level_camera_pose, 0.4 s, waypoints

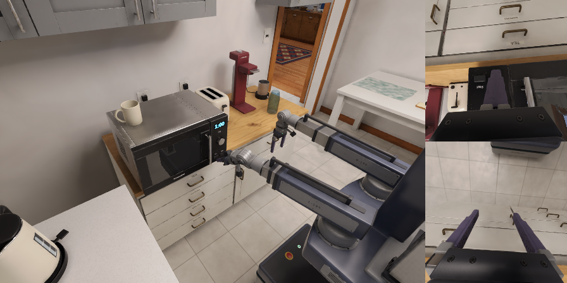R 408 892 1097, 0 100 0, -81 0 -59, 80. L 34 806 889, -46 64 62, -80 0 -59, 0. Camera 1636, 0 61 79, 100 0 0
R602723524500600500419500441080 L508702472454564562420500441000

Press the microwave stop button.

L507702474
